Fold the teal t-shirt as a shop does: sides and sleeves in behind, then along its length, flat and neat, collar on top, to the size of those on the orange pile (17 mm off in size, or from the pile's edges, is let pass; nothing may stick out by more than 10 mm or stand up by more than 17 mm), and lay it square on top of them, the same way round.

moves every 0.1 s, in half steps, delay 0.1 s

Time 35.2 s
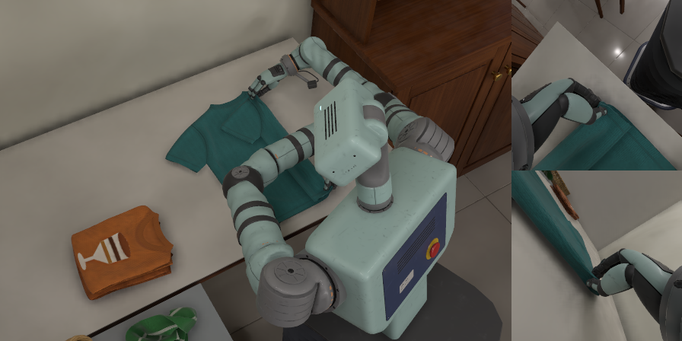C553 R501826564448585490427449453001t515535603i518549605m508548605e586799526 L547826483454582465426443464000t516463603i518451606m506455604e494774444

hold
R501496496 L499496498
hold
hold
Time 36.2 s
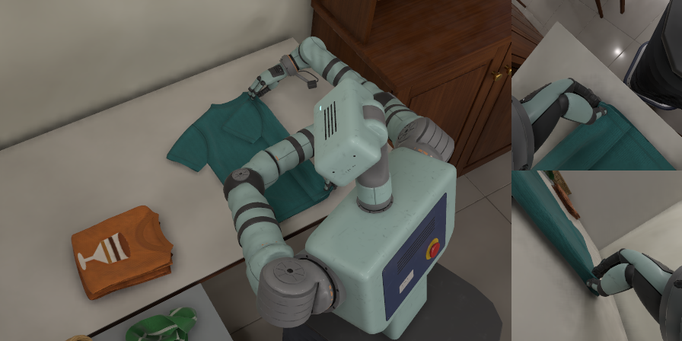C553 R501826564448585490427450453001t515535603i518549605m508548605e585799526 L547826483454582465426443463000t516463603i518451606m506455604e494774444

hold
Rt504535477
Rt502529483i498477489m496488494 Lt501472484i498524488m498509495
Rt499511496i499489496m496496498 Lt498489495i499512495m498504498e501492502
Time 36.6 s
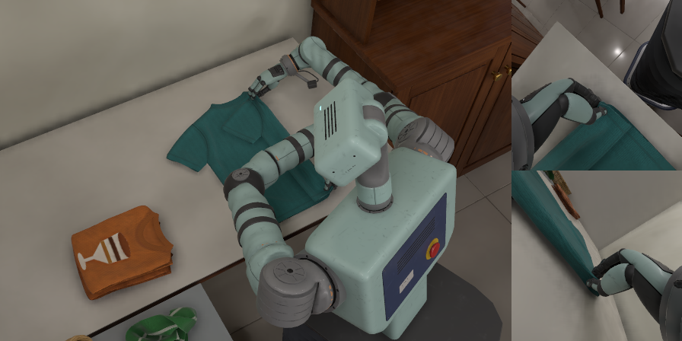C553 R501826564448585490427450453001t515535603i518549605m507548605e586799526 L547826483454582465426443463000t516463603i518451606m506455604e494774444

Rt498494501i500501500m498502500 Lt497507501i500499499m498495501
R499494498t498494501i499500500m499501500 L501496498t496507501i500501499m498496501e499486504
R499492498t498488501i500507500m499507500 L499494498t496514502i500494500m498490501e499482504
Rt499493501i500503500m499502500 L499492498t498507501i500497500m499495500e499484504
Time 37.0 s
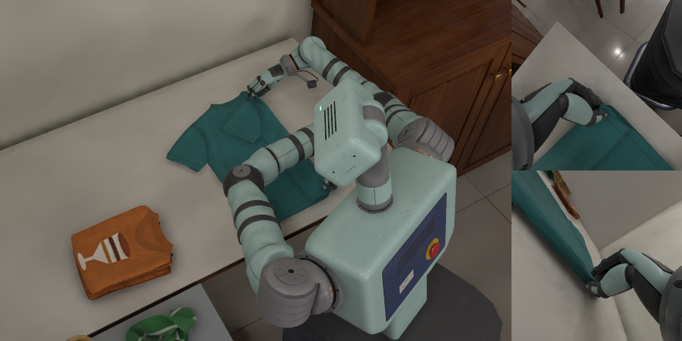C553 R501826564448585490427450453010t513528604i518551605m503551605e585798526 L547826483454582465426443463008t513471604i518450605m503450605e494771445

R501492496t500492500i500506500m500506500 L501492498t500508500i500493500m500493500e501486502
R501492496t500494500i500506500m500506500 L501494498t500506500i500493500m500494500e501488502
Rt500496500i500505500 Li500494500e501504498
R501494496 L501496496t500503500m500497500e501526496
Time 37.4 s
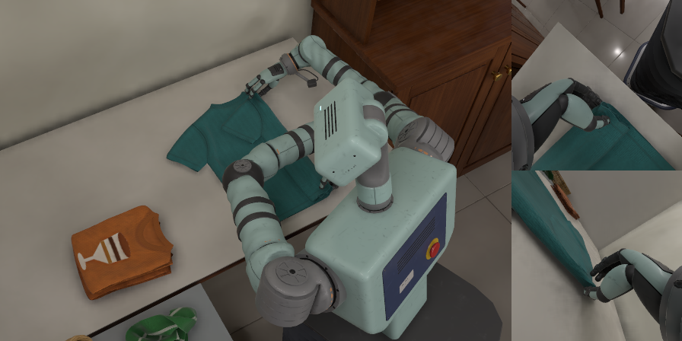C553 R501825564448585490427450453025t512520604i518558605m503558605e585798526 L547825483454582465426443464024t512479604i518442605m503442605e494769445

R501494496t500499500i500502500m500502500 L501494498m500498500e504530495
R507488498i500501500 L504490501i500499500e508510500
R513480500t500499500i500501500 L510484503t500502500e511490505
R519474499 L511482503e513486506
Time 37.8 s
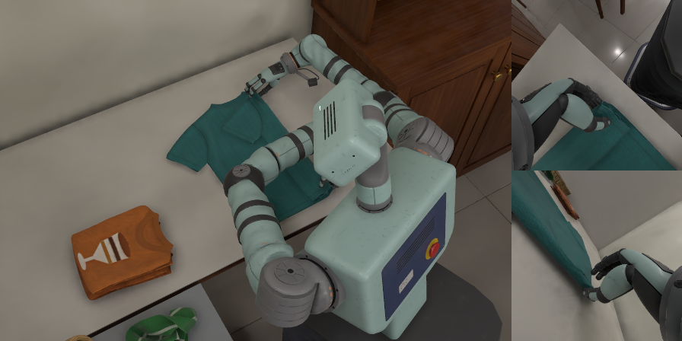C553 R502823564448585490427450453028t512519604i518560605m503560605e587798526 L548823484454582465426443463027t512480604i518441605m503440605e495771445

R521472500 L508488502
R513480500
hold
hold
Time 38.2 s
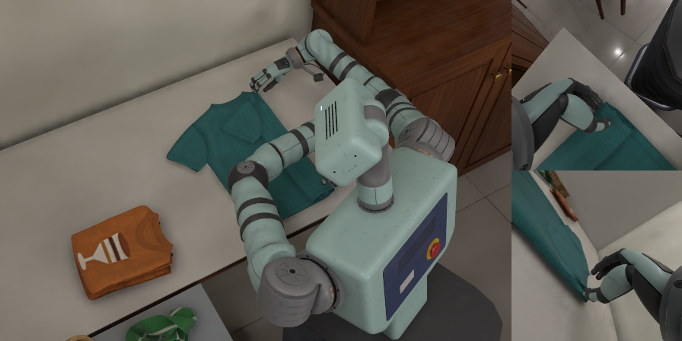C553 R505820565448585490427450453028t512519604i518560605m503560605e590797527 L549822484454582465426443463029t512482604i518440605m503440605e496770445

hold
R501492496 L499492498502500499500t501500500
R501486496502500499500 L497486495506500495500e484488499
R500478494503502497500 L495480494511500493500e474482496
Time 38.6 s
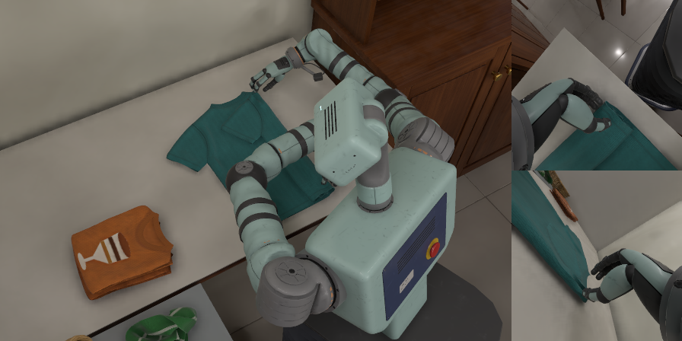C553 R505818565449585491427451453028t512519604i518560605m503560605e590797527 L549821484456584468425446462029t513482604i518440605m503440605e494768445

R498472493504502495500t500499500i500501500m500501500 L495474496513500491500i500499500m500499500e469484493
R498468491504502493500 L493468496514498488500e463478491
R498466491504504493500 L492466493514498488500t500501500e460474488
R498466491502504492500 L492466493514500488500e462482487
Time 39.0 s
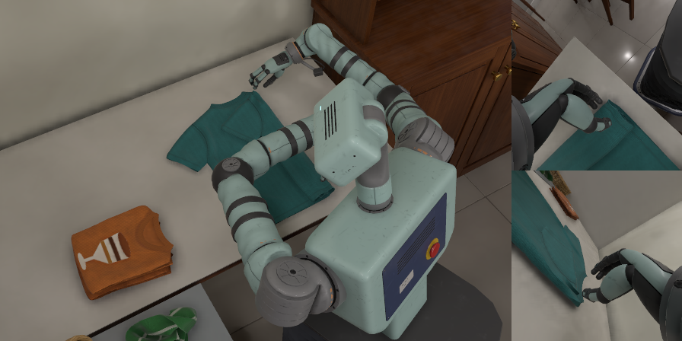C553 R504812564453588495423456454030t512518604i518561605m503561605e593794529 L547814484464590477421457456030t513482604i518439605m503439605e486763443

R498468491502502492500t501499500i500501500m500501500 L492468493512500489500i500499500m500499500
R494468486502502492500 L488468492509498490500
R489468482502504492500t500498500i500501500m500501500 L480468490507498490500t500501500i500499500m500499500
R480468475503506490500 L472466488507500490500i500499500
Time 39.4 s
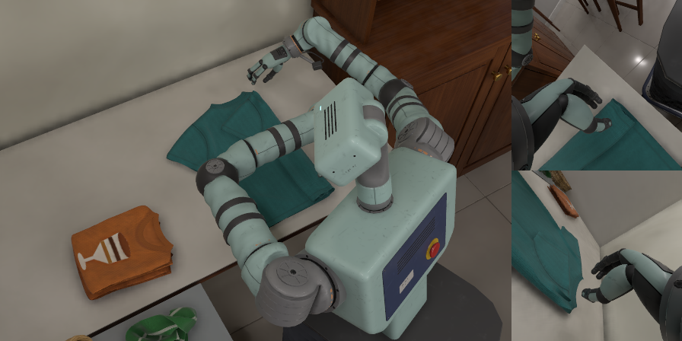C553 R503807562458591497420461455031t513518604i518562605m503562605e594790531 L545809483470594483419466453031t513482604i518439605m503438605e478761440

R474466467503506489500t500498500i500501500m500501500 L465466483507500490500t500502500i500499500m500499500
R468462461503508489500 L460464480505498489500i500499500
R463464457503508489500i500502500m501502500 L456462479505498489500t500502500i500498500m500498500
R459464454503508489500t500499500i500501500 L453462477505498489500
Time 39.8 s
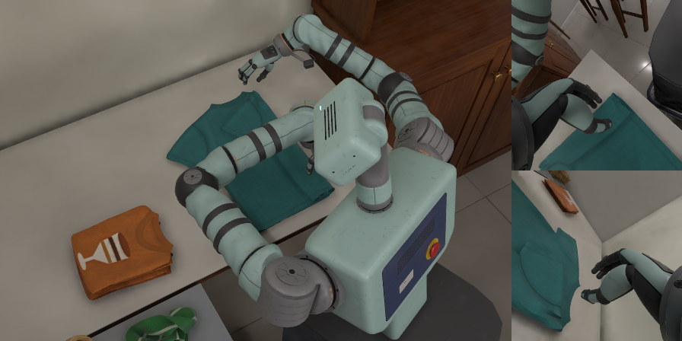C553 R495799553468595502413471459035t513516604i518563606m503563606e591785533 L535800479480597489417477450035t513484604i518437605m503437605e467761432

R458464452504508487500t500498500i500502500m500502500 L449462474505498489500t500502500
R458464452504508487500i500501500 L449464476505500491500t500501500
R458466452503508489500i500501500 L451466477505500491500t500501500i500499500m501499500
R459470454503506490500 L454468478504498493500
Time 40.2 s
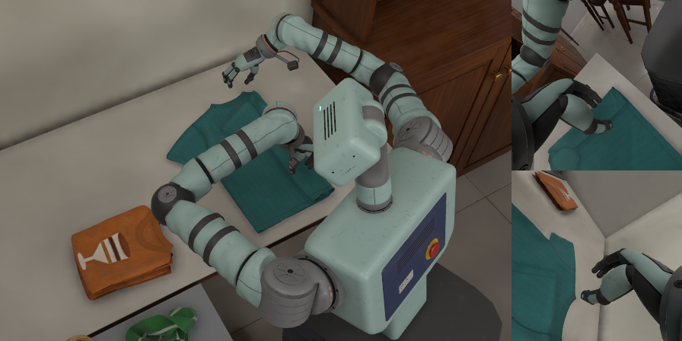C553 R487793544477597506409480464038t512514604i518564606m503565606e584779534 L525794475487599493415485449037t513485604i518436605m503436605e456760422

R462472459503506490500t500499500i500501500m500501500 L459472477502498492500t500501500i500499500m500499500e468508459
R469476464502506492500 L462476480502498494500m500499500e476510463
R474480469502504494500 L467480484503500497500
R482484478501502496500 L481484488501500496500
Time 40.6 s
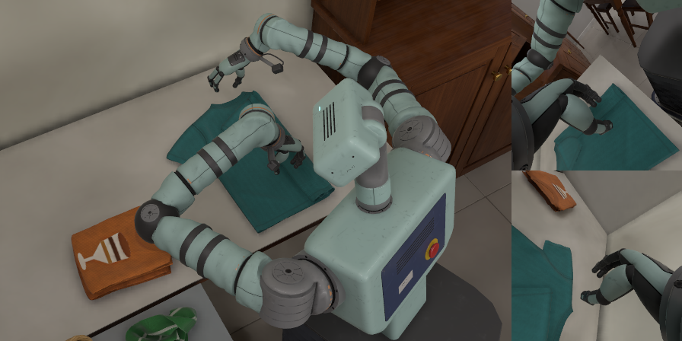C553 R480789537483598509406487467039t512514604i518565606m503565606e576774534 L517789471491599495415490448039t512486604i518435605m504435605e450761413

R490490484501502496500 L488490492
R496494493
R499496496 L499496498500500500500
hold
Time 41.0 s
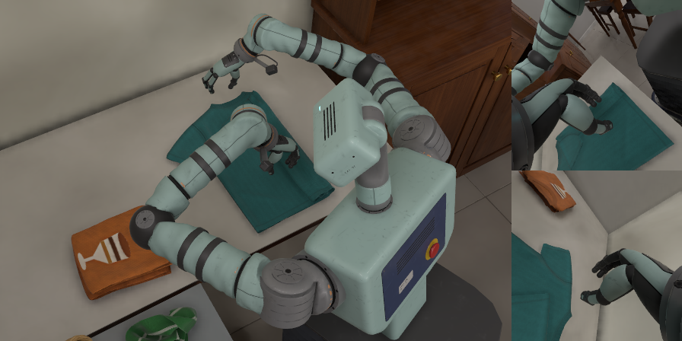C553 R478788535485598509406489468039t512514604i518565606m503565606e574773534 L515788470492600495415491448039t512486604i518435605m504435605e449761412

hold
R497500495 L501502496
R492504491 L498506493
R485512487 L495512490502500499500
R479518481501500498500 L491518487
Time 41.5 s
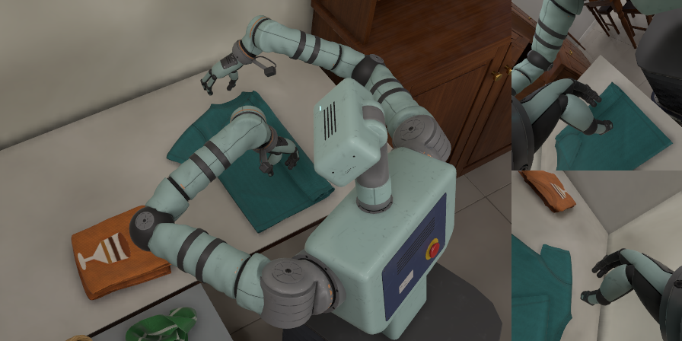C553 R476790533485598509406489468039t512514604i518565606m503565606e572774534 L514790469493600496415492447039t512486604i518435605m504435605e449763410

R472524475 L488524484501500498500
R467528471502500499500 L486528483501500498500m500501500
R464532468502498499500 L487534481501502498500
R460536467501498496500 L485538479502502499500t500499500
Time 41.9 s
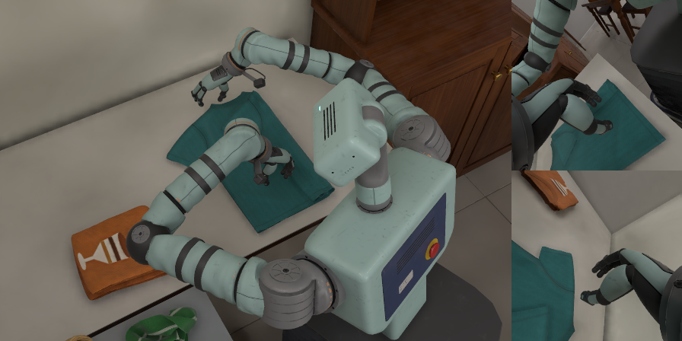C553 R469797528487599510406491467039t512514604i518565606m503565606e565777531 L512797466494600496415493448038t512486604i518435605m504435605e447769405

R457538464 L484540476503500497500i500501500
R457540462501500498500 L482540476i499500500
R457540464503500497500 L482542478501500498500i500501500
R457540464503498497500 L484542478501500496500
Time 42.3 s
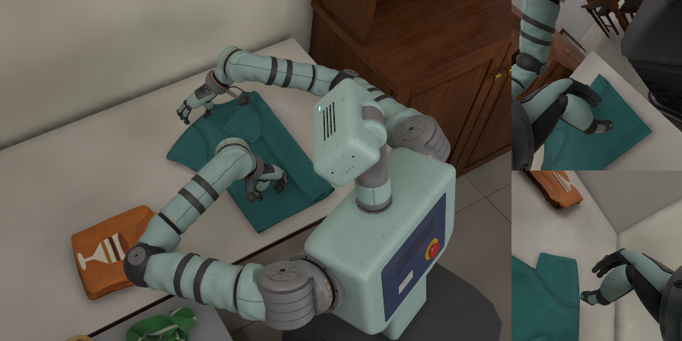C553 R458807520490599511406494467039t512514604i518565606m503565606e556780525 L507808461497600498415496448037t512485604i518436605m504436605e445777396

R457540464 L484540478m500501500
R458538466501500498500 L485538479501502498500
R464534468 L485534481502502499500e504536466
R469530472502500499500 L487530481502500499500
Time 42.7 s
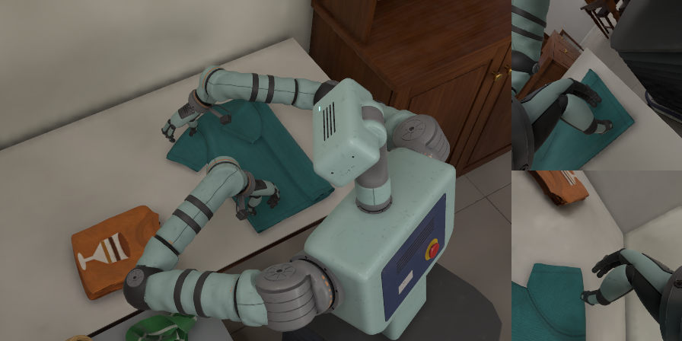C553 R449817513492599511406496466039t512514604i518565606m503565606e547783518 L504816457499600499414499449037t512485604i518436605m504436605e446785388

R473524477 L490526484501500498500
R479518481501500498500 L493520489
R486514485 L496514493t500499500i500501500
R492508491 L497508495500500500500
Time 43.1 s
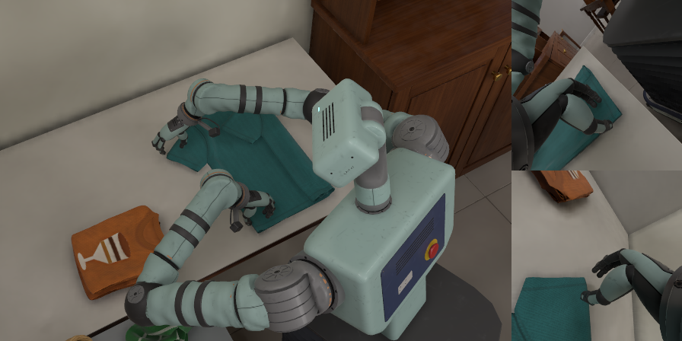C553 R444821510493599512406498466039t512514604i518565606m503565606e541783513 L502821455500600500414499449036t513485604i518436605m504437605e446789383

R497500495
hold
hold
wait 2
R504498499
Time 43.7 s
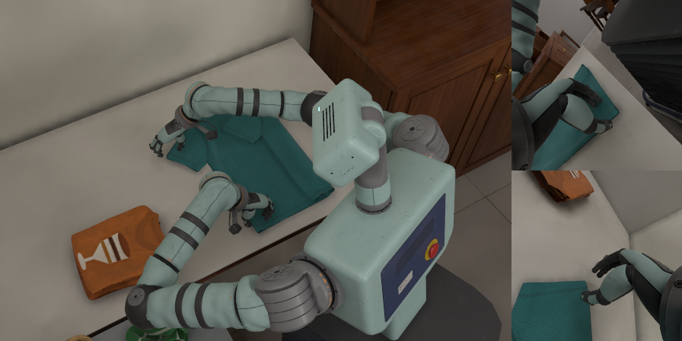C553 R443821509493599512406498466039t512514604i518565606m503565606e540784512 L501821455500600500414500449035t513485604i518437605m504437605e446789382

R506498502 L504498501
hold
hold
hold
R504498499 L502500499
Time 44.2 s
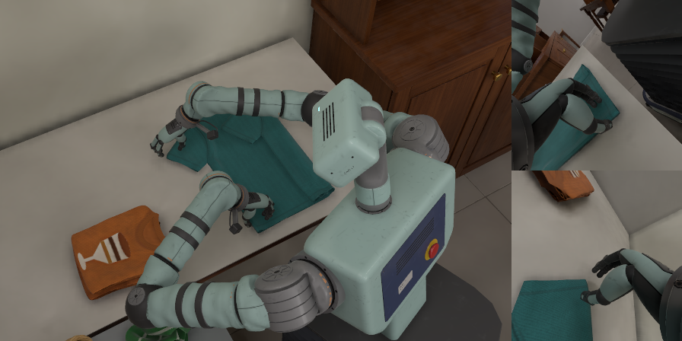C553 R444822510493599512406498466039t512514604i518565606m503565606e541784512 L502822455500600500414500449035t513485604i518437605m504437605e446789383

R504502499 L502502499
R504506499 L502506499
R506510500 L502512501
R508512500 L502514501
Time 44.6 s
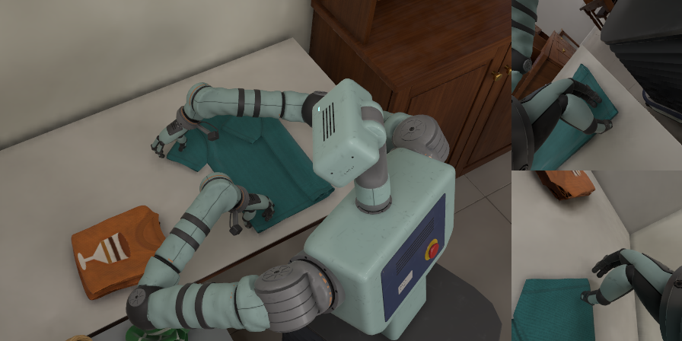C553 R444824510493599512406498466039t512514604i518565606m503565606e541785512 L502824455500600500414500449035t513485604i518437605m504437605e447790382

R508512502 L502514499
R506512502 L502512499
R506512500 L502512499
R506508500 L501508498
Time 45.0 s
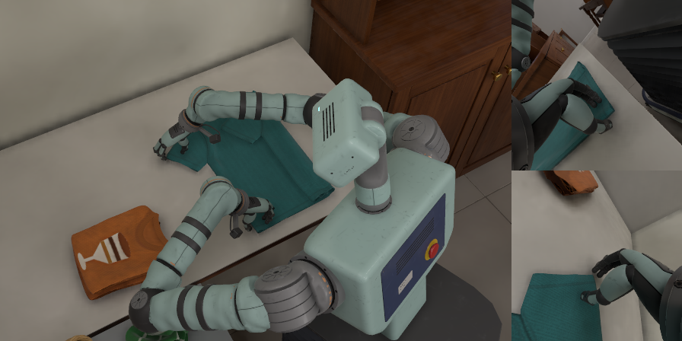C553 R445828510493599512406498466039t512514604i518565606m503565606e542787512 L502827455500600500414500449035t513485604i518437605m504437605e448793381

R504504499 L501504498
Rt500499500
Rt501501500i500499500m500499500 L502502501500500500500t500498500i500502500m500502500
R504500501 Lt500493500i500504500
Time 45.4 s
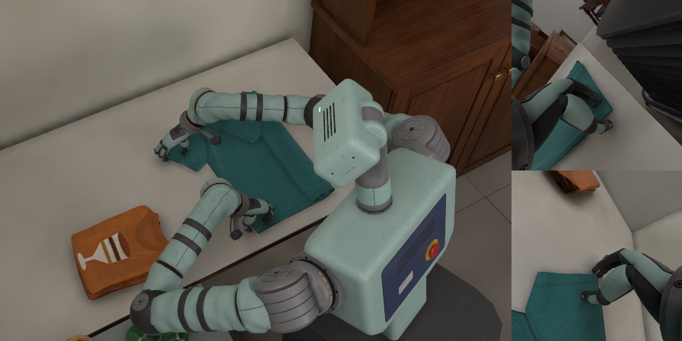C553 R446828510493599512406498466038t512514604i518565606m503565606e543787512 L502828455500600500414500449034t513484604i518438605m504437605e448793381

R506500502t501502501i500497500m500497500 L502502501t500499500i500501500
R506500502t501506499i500495499m500497499 L504502501t500494499i500504500m500502500
R506500502t502520496i499486497m500492498 L504500501t501485496i499511498m500506499
R508500502t504533488i499478493m501488496 L504500501t500499500i500502500m500503500
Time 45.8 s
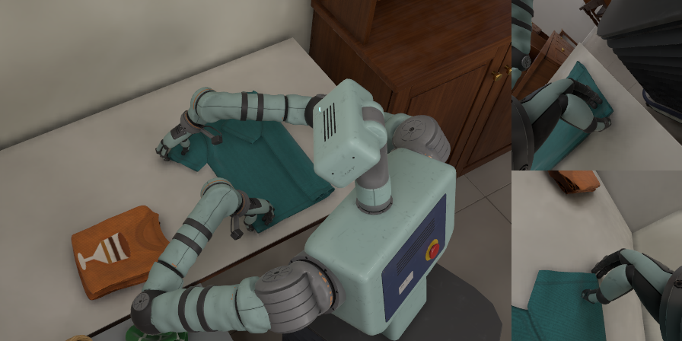C553 R446828511493599512406498466025t512522603i518558604m503561605e543787513 L503828455500600500414500449022t513476603i518443605m504441605e448793382

Rt505535483i499476491m501486495 L504500501t501490497i500507498m500504499
R506498500t503522489i500484494m500489497 L506500502t502478491i500515495m500508498
R506496500t502513495i500489497m500495500 Lt504467483i499522491m500512496
R506496500t501508497i501490497m500499501 L504498499t504473485i499519491m500511496
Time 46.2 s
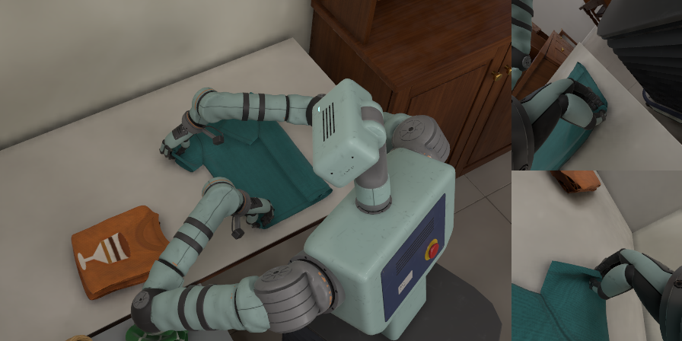C553 R447828511493599512406498466000t514538600i517550604m504548602e544788514 L503828456500600500414500449000t514461599i519452603m504450602e449794382

R506496500t500505499i499491498m500499502 L506498500t503479488i498517492m500508497
R508496500t500502500i500493498m500499501 L506498502t503482491i498516494m500506499
L506498502t503484492i498516494
R506498502t500499501i500495499 Lt502485492i497515494m501506498
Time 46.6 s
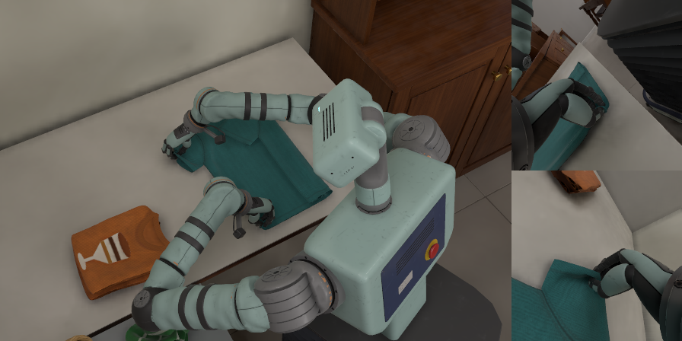C553 R448828511493599512406497466000t514537601i518549604m504549603e545788514 L504828456500600500414500449000t514461600i519452604m503452603e449794383

R506498502t500501501 L504498501t501486494i497513495m501506498
R506498500t501508497i499491497m500497499 L504498501t502487495
R506498500t501510496i499490496m500496499 L506500502t502483492i497515494m500507498
R506498502t502515492i499486494m500494498 Lt503479488i497519491m500509496
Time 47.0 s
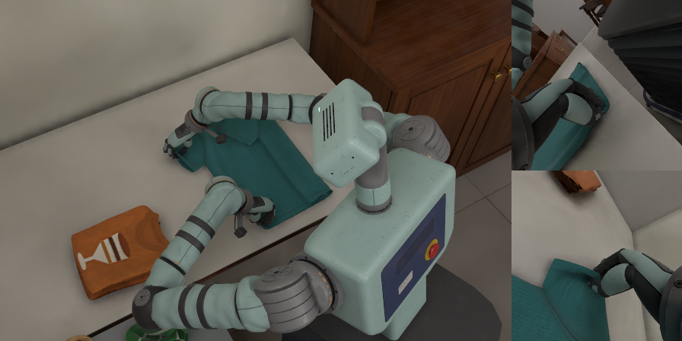C553 R449828511493599512406497466000t513537602i517548604m504547603e546788515 L505828457500600500414500449000t514461601i520452604m504452604e449794384

R506498502t502514494i499487495m500495499 Lt503479488
Rt501508497i500491497m500498500 Lt502481490i497517492m500508496
L502500501t502483492i498516493m500507497
Rt502510496i500489496m500497499 Lt503480489i498519491m501509496
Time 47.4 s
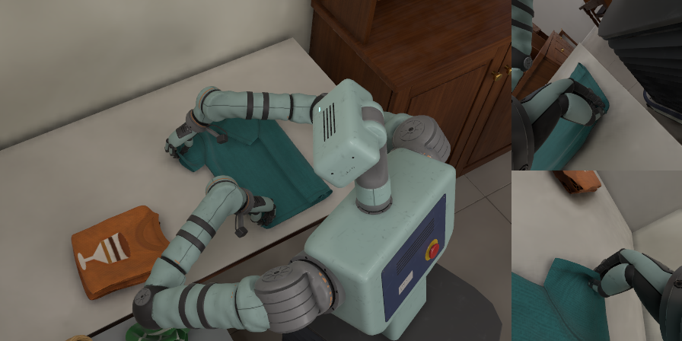C553 R449828512493599512406497466000t513536602i517548605m503546604e546789515 L505828457500600500414500449000t513461601i518452605m503452604e449794384

Rt502516493i499486494m500495498 Lt505472482i498525487m501512494
Rt503520490i499483492m500494497 Lt505471480i497525486m501513494
Rt504524487i500480490m501492496 Li497526485m501513493
Rt504527483i499477488m501491495 Lt506470480
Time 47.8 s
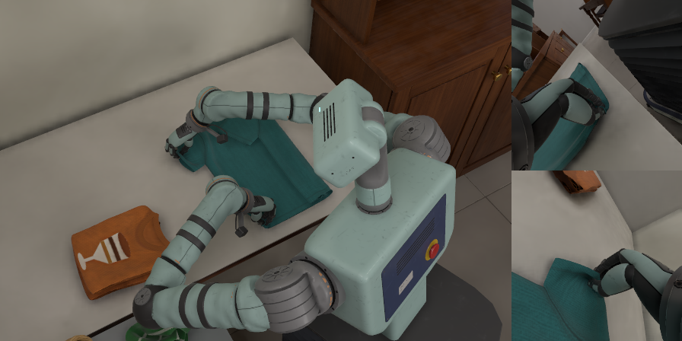C553 R449828512493599512406497466000t514537602i517548605m504545603e546789515 L505828457500600500414500449000t513460601i518453605m501454604e449794384

Rt505530480i498475486m501490495 Lt506470479i498526485
Rt505532478i498473485m500489494 Lm504512494
Li497527485
Lt506470479
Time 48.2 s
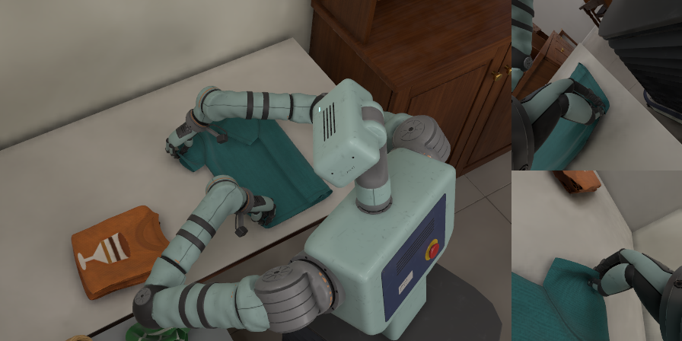C553 R449828512493599512406497466000t515537602i519547605m507545604e546788515 L505828457500600500414500449000t513460601i518454605m501455604e449794384

hold
Lt506469478i497527484m504512493
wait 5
R502496499
R502492499499498502500 L502500499499500502500
R502486499 L502498499499500504500
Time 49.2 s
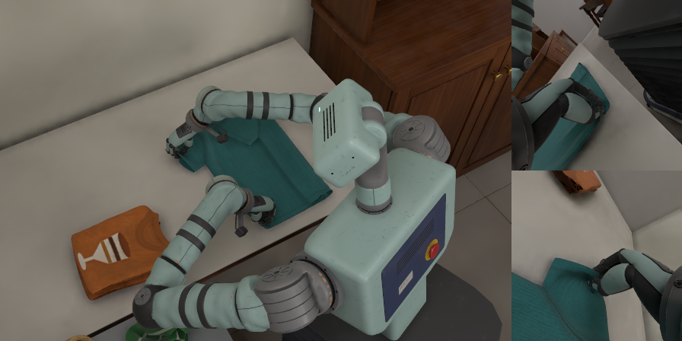C553 R449827512492599512406497465000t515537602i519547605m507545604e547789515 L505827457500600500414500449000t513459601i518454605m501455604e449793384

R504480499499500504500t503530480i497475486m497489494 L502498499496500505500
R506474500496498505500t502525486i497479490m497492496 L504496501496500505500
R510470503496498505500t501518491i498484493m498494497 L504494501496500507500t506470479
R513464506496498507500t501514494i498487495m499496498 L506492502495500509500
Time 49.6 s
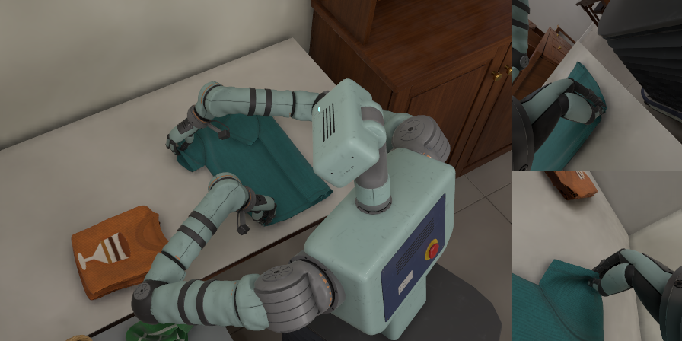C553 R450823512489599510407493465000t513537602i519546605m504544604e549788517 L505827457495600497414494449000t513458601i519454605m501457603e448791387

R517460507496496507500 L506490502495500509500i497527484
R520458510495496509500t502515494 L508490502495500509500
R526458512495496509500i499487494m501496498 L510490503495500511500m503511494
R534458519495496509500 L511488503492500512500i497528483
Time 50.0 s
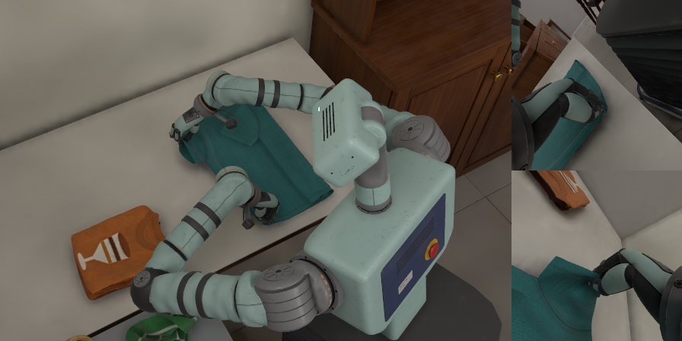C553 R454814514483598506408486462000t513537603i517546605m503544604e554787521 L506825457488599493415486449000t513457600i519453606m502457604e448787393

R539458522493496510500t503517492i499485493m501494498 L513488506492500512500
R545460524493496510500t503521489i499482491m500493496 L515490507492500512500
R550464528493496510500t504524486i500479489m500491495 L517490507492500512500
R555470531495496511500t505528483i501476488m501490495 L517490507492500512500
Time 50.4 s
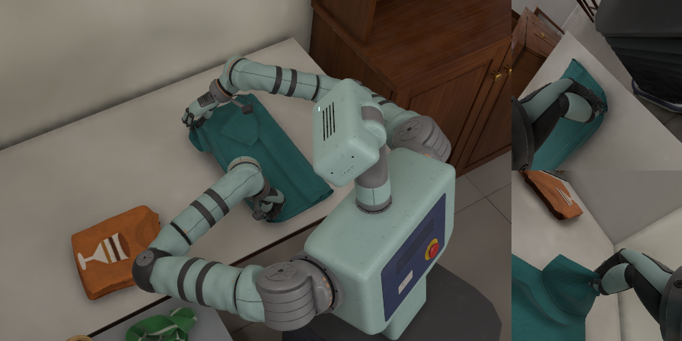C553 R463806520474597501411477461000t513538603i518545605m502544604e565787527 L509824459478597487417475451000t513457601i519453605m503457604e449782402

R559476532495496511500t505530480i498476486m502489494 L517490507492500512500
R561482533493496510500t506532478i497475485m502488494 L519492508494500513500e517484541
R561490533492494512500t506532477m502488493 L519494508493500515500e519484541
R561498535492494512500 L518494510492500514500
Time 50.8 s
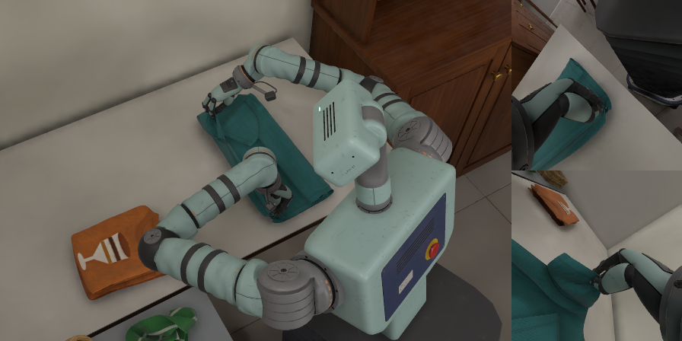C553 R476802528466594495415467459000t512540602i518543605m502543604e579789530 L512822461469593481420464452000t513457601i519453605m503457604e452777411

R559506532493496510500m502487493 L516496509492500512500
R555514531493496510500 L515498507492500512500
R550518528493496510500i497475485 L515498505494500513500
R545524524493496508500 L513500504494500513500
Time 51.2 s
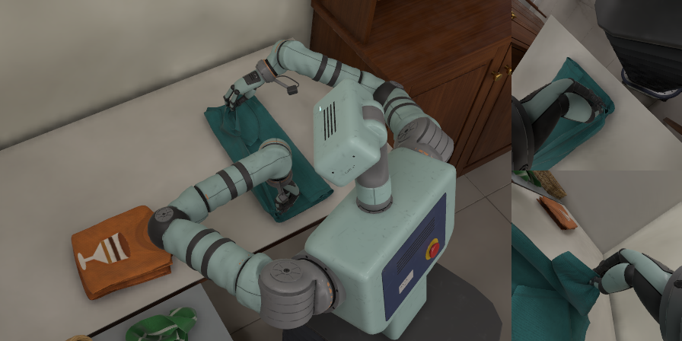C553 R490806536457590488420456458000t513541602i518543605m504544605e591794529 L516822463458588475425452455000t513457600i519453605m503457604e457772420

R540528520495496509500t505527483i497479488m500488493 L511502503492500512500
R533532516495496509500t504521489i498483491m500490495 L510502503493500510500
R525534514495496509500t502514493i498488494m500493496 L508502502495500511500
R520532510495496509500t502513494i498488495 L506504502495500511500
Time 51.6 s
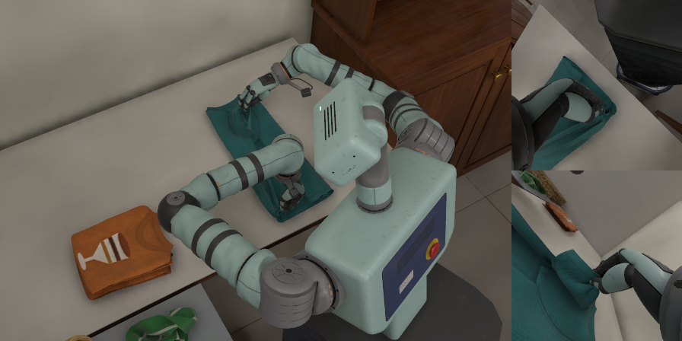C553 R496813539452586484424450458000t512541602i518543605m504545605e596799525 L517823464452583471429444458000t513457600i519453606m503457604e462768426

R515530505496498507500 L506502502495500509500
R511528503496498505500 L504502499496500507500
R508526500496498505500 L502502499496500505500
R504520501496498505500i500487494 L501502498498500506500
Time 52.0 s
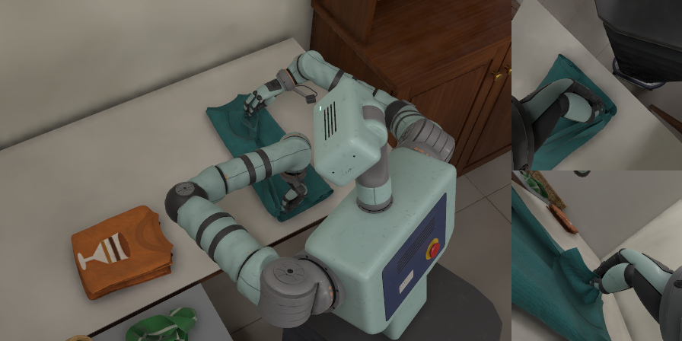C553 R498820540448583480428445458000t512540602i517544605m504545605e597804522 L518824464447578468433438460000t513456600i519453606m503456604e465766430

R502516499499498504500 L501500496498500506500
R501510498
R501504498499500502500 L502498499
Rm500492496 L501498498500500500500
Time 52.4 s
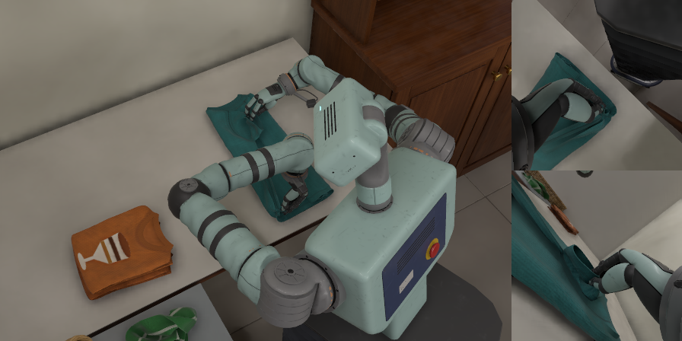C553 R499823541446581479430443458000t513540602i520543605m504545606e596806521 L518824464445577467434436460000t513456600i519453605m503457604e466766431

hold
hold
L501498498
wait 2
R499496496 L499498496
hold
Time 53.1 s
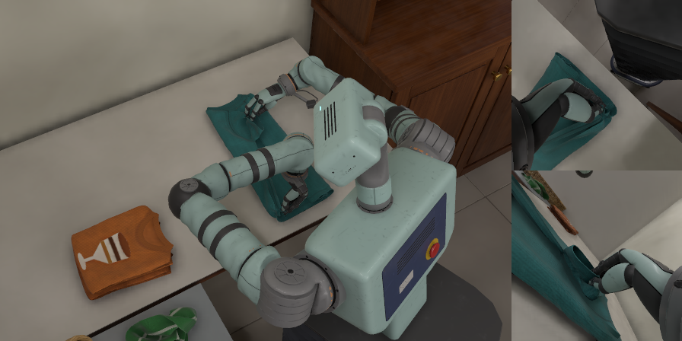C553 R499823541446581478430442458000t513540602i520543605m503545606e596806521 L518825464445577467434436461000t513456600i519453606m503457604e466766431

hold
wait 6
R501496496499500502500 L501496498499500504500
R501498496497498503500 L502496499496500505500
R501498498496498507500 L506498500496500507500
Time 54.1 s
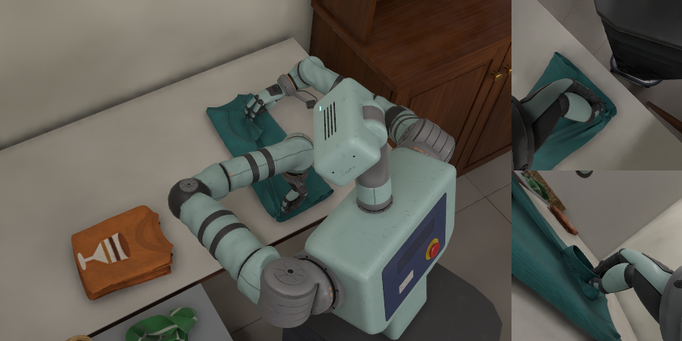C553 R499823540445581478430441459000t513540602i520543605m503545606e596807520 L518824464444576466435434461000t513456600i519453606m503457604e467765432

R501496498495500509500 L508500500495500509500
R501496498498500508500 L508498502496500507500
R501498498498500506500i497489495 L508496502498500506500i496528484
Rt502509496i497492496m500495497 Lt504480488i497522489m501508495
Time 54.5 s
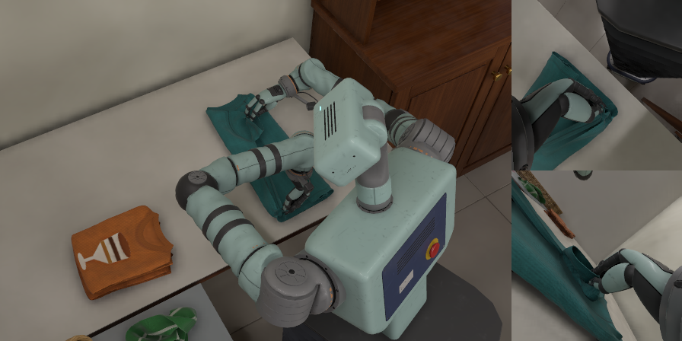C553 R498823540441577475434436460000t513540602i520543605m503545606e596808519 L519825465440571464439430463000t513456600i519453606m503457604e471763435

R501494498t501499500i498498499m500499499 L502498499t501498499i498510496m501501499
Rt500489502i499506500m500505499 L502496499t500514504i498498500m501494501
R502492499t501491502i499504500m501502499 L502496499i499500499m501496501
Rt501485502i498510500m501507499 L502496499t500522504i498495499m501490501
